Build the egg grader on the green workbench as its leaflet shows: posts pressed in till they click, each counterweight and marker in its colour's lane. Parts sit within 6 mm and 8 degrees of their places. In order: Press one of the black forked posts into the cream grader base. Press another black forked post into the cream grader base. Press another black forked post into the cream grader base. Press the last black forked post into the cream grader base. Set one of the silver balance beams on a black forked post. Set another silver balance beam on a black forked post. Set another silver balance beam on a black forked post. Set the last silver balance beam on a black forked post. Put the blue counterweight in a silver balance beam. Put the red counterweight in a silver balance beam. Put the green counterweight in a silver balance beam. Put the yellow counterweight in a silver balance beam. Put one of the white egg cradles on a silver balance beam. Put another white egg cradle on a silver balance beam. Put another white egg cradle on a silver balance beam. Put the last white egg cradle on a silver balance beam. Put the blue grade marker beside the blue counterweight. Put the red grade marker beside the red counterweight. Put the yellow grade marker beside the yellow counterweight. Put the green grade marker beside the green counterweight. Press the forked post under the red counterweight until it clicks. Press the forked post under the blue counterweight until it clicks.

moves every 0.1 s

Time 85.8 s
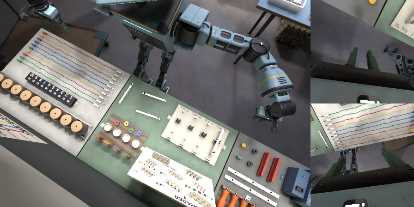C572 R378687414500600500412500548110e354668477 L643751311500600502406499533028e625694385

L472502508500502500500
L458504513500505500500
L447505516500508500500e505504521
L442505518500513501500e503506516
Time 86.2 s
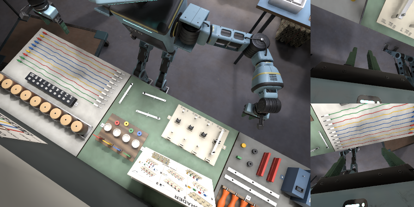C572 R378687414500600500412500548110e354668478 L630752315500600502408500538031e627695393

L440505517500518501500
L441506518501521500500
L440504518500523501500e500499500
L440506518500523501500e499500495
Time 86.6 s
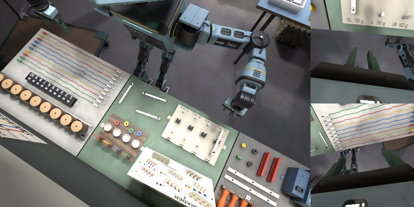C572 R378687414500600500412500548110e354668477 L601755324501600501424500565031e627695396

L440506518500523501500e498500490
L440506518501523501500e497499484
L440505517500523501500e495498478
L440505518500523501500e492496471
